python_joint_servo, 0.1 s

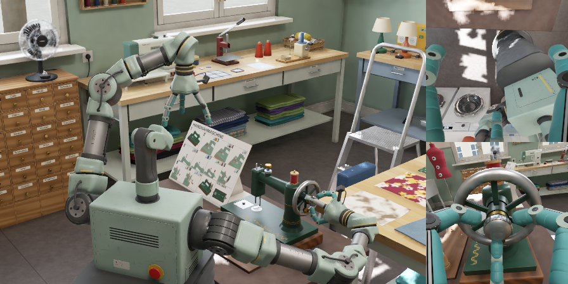R joints 37 59 -25 70 -51 74 -158, 585 -373 216, 53 85 0, 68 -42 -60, 45, tips 0 -30 132, 26 15 133, -27 15 132. L joints 151 7 -107 64 -88 144 -88, 373 26 552, 0 0 -100, 0 -100 0, 142, tips 0 82 147, 71 -41 147, -71 -41 147. Torso joints 306. Base. Camera -1244 -654 1150, 88 32 -36, 34 -94 0
right.servo_j([0.643, 1.028, -0.445, 1.226, -0.898, 1.292, -2.757])
right.gripper.move(0.045)
right.move_thumb(0.000, -0.030, 0.132)
right.move_index(0.026, 0.015, 0.133)
right.move_middle(-0.027, 0.015, 0.132)
left.servo_j([2.643, 0.126, -1.866, 1.112, -1.543, 2.508, -1.543])
left.gripper.move(0.142)
left.move_thumb(0.000, 0.082, 0.147)
left.move_index(0.071, -0.041, 0.147)
left.move_middle(-0.071, -0.041, 0.147)
torso.move(0.306)
base.move(0.000, 0.000, 0.000)

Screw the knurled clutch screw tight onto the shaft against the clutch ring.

right.servo_j([0.646, 1.029, -0.448, 1.224, -0.897, 1.294, -2.745])
right.gripper.move(0.034)
right.move_thumb(0.000, -0.023, 0.132)
right.move_index(0.023, 0.013, 0.133)
right.move_middle(-0.023, 0.013, 0.132)
